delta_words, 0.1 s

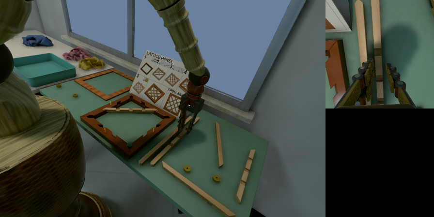R 173 518 593, 0 100 0, 79 0 -61, 28. Base. Camera 567, 7 57 82, 99 -12 0

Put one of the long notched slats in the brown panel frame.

R left 1 down 18 tipaway 0 B500500500
